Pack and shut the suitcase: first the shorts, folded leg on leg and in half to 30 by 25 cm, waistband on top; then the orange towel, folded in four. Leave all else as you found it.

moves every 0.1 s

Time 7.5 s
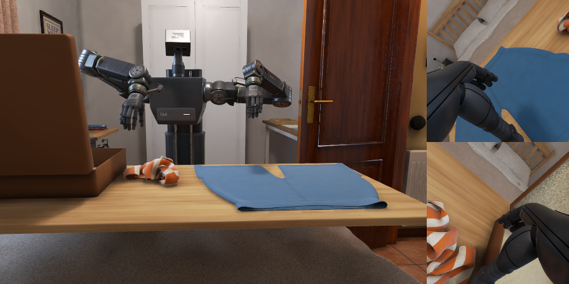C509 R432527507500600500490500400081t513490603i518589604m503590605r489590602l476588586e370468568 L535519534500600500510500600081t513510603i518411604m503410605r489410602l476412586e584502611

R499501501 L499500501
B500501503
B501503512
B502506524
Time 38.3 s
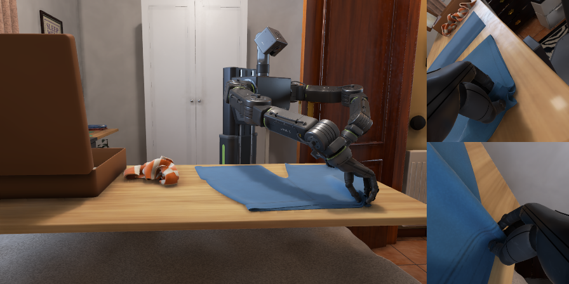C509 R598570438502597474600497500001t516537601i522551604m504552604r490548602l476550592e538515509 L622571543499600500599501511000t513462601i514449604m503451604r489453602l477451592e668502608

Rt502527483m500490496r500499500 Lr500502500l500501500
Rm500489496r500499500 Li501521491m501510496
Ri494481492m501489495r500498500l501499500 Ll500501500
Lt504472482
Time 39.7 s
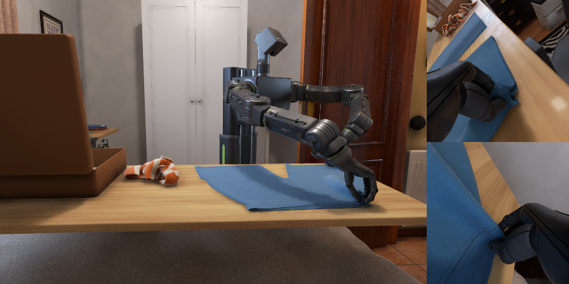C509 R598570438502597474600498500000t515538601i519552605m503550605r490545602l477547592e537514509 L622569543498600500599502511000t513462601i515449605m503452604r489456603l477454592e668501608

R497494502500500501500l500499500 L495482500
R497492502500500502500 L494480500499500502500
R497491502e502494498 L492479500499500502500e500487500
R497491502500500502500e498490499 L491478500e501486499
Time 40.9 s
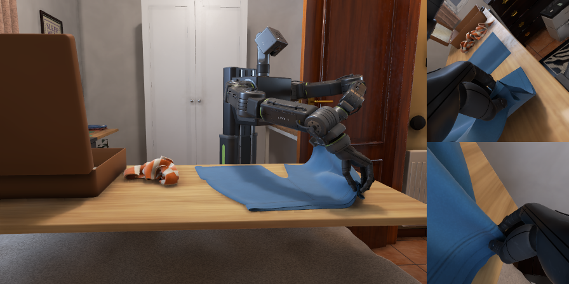C509 R594562438496596474600504501000t515539601i517552606m502549605r490545602l477546592e532509507 L608546541492600499599508511000t514462602i518448606m502452605r489456602l476455592e666490606

R496493502 L477479499500500499500
R495494502 L477480499i499525489
R495494502500500499500 L476480499500500498500e487480489
R495495502 L476481500500500498500t504470480m500511494
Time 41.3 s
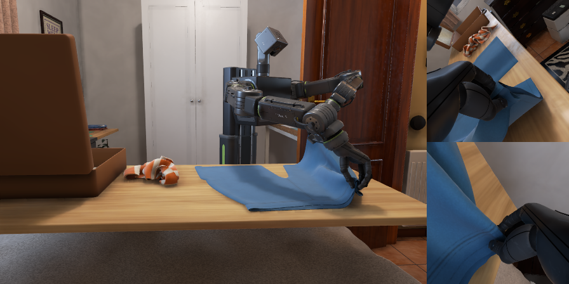C509 R593560438496597474600504501000t515539601i517552606m502549605r490545602l477546592e529508507 L600538540494600500599506511000t515462602i517449606m504453605r489457603l476456592e663485603

R496495503500500498500 L476482500500500497500
R496495503 L477484500l501501500e488489490
R496495502 L478485500500500498500e489494490
R497496502500500499500 L478486500500500498500m499511494e489493491
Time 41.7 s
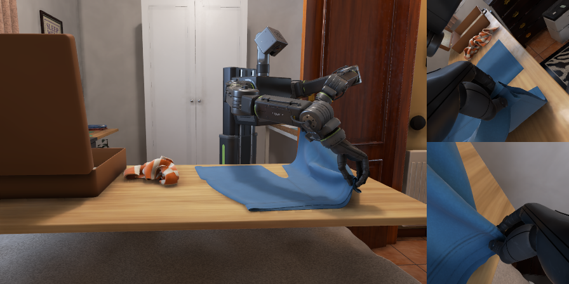C509 R591558438498597474600502501000t515539601i517552606m502549605r490545602l477546592e527507507 L592533540497600500599503511000t515461602i516448606m504453605r489458603l477456592e659480600

R497496502 L480487500e488491491
R497497502500500498500 L481489500500500498500e487489491
R497497502 L482490500i500526488m502510495
R498498502 L484492500500500498500
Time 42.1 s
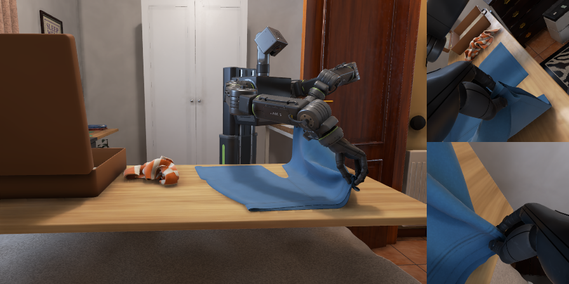C509 R590557438500597474600501501000t515539601i517552606m502549605r490545602l477546592e525507507 L585529540499600500599501511000t516461602i517448606m502455604r489458603l477457592e655477597

R499498502 L488494501t503470480
R499499502 Lr500501500
L497499502
hold
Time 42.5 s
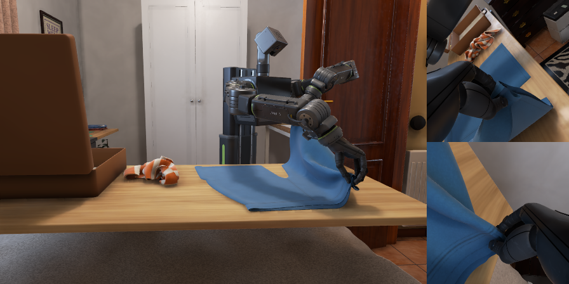C509 R590557438500597474600500501000t515539601i517552606m502549605r490545602l477546592e524507507 L583527539500600500599500511000t516461602i517448606m503455605r489458603l477457592e653475596

hold
hold
hold
hold
hold
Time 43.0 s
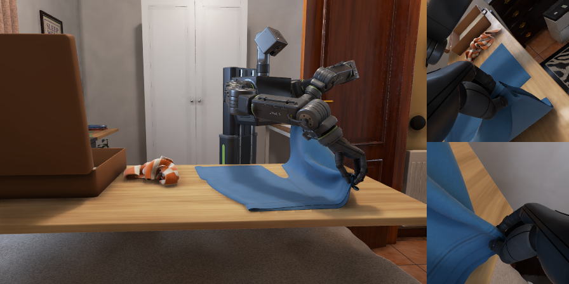C509 R590557438500597474600500501000t515539601i517552606m502549605r490545602l477546592e524507507 L583527539500600500599500511000t516461602i517448606m503455605r489458603l477457592e653475596

B499499500
B495493500
B487483500
B478470500
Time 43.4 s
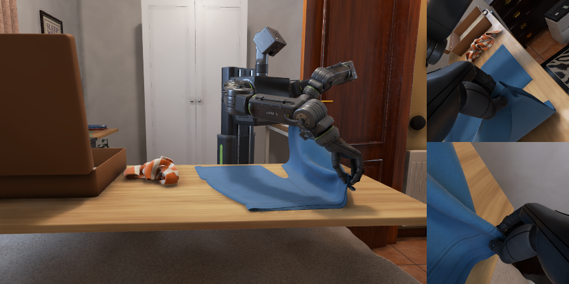C509 R586557438499597474600501501000t515539601i517552606m502549605r490545602l477546592e520507507 L579528539499600500599501511000t516461602i517448606m503455605r489458603l477457592e649475596

B470460500
B465453499
B463452499
B465454499
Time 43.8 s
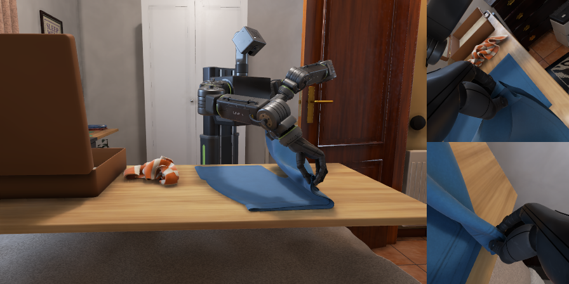C509 R560557437500597474600500501000t515539601i517552606m502549605r490545602l477546592e497507505 L553527538500600500599500511000t516461602i517448606m503455605r489458603l477457592e627475594

B470460500
B477468500
B486480500
hold
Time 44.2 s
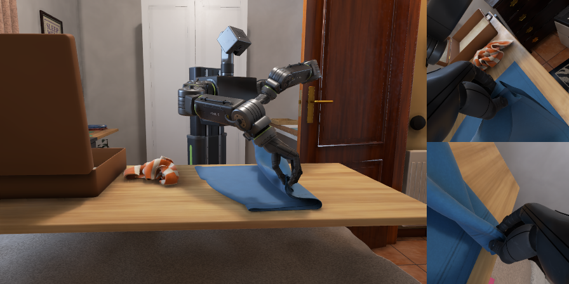C509 R546557435500597474600500501000t515539601i517552606m502549605r490545602l477546592e481507504 L539527537500600500599500511000t516461602i517448606m503455605r489458603l477457592e610475593

hold
hold
hold
hold
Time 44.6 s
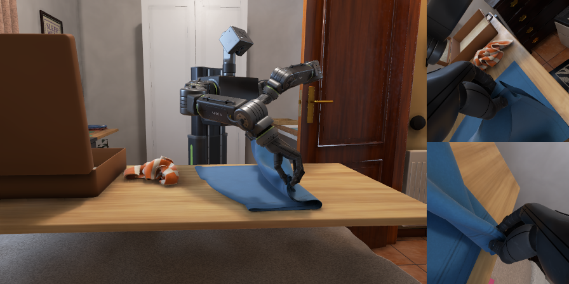C509 R547557436500597474600501501000t515539601i517552606m502549605r490545602l477546592e481507504 L540527537500600500599500511000t516461602i517448606m503455605r489458603l477457592e610475593

hold
hold
hold
hold
